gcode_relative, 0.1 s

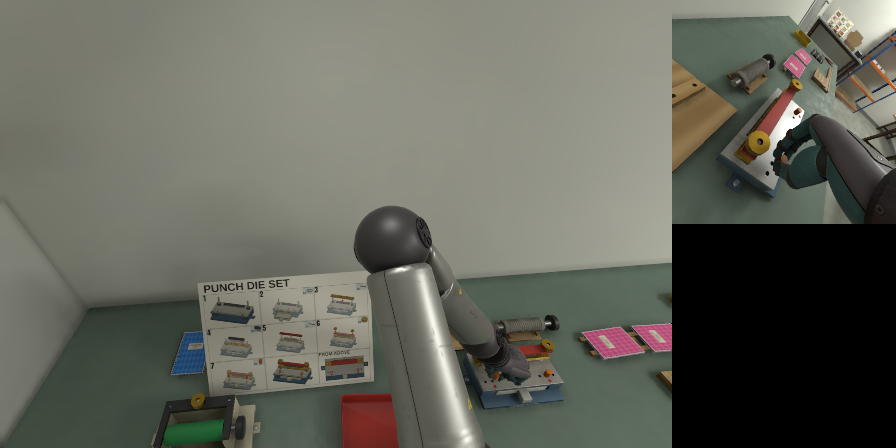R 386 -285 80, 0 0 -100, 9 -100 0, 4, tips 15 36 124, 24 53 125, 6 57 125, -10 43 56, -22 42 51. Base. Camera 29 145 846, 79 -8 -61, -10 -100 0

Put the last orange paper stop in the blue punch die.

G91 G1 X-0.1 Y-0.5 Z-1.5 A0.0 B0.0 C0.0 S0.0
